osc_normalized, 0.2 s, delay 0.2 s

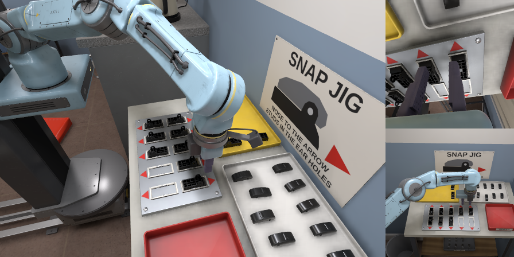R 524 -527 55, -4 -1 -100, -1 -100 1, 31. Camera 431 -810 442, 16 72 -68, 97 -23 -2

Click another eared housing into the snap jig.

[0.188, 0.164, 0.007, -0.001, -0.066, -0.013, 0.14]
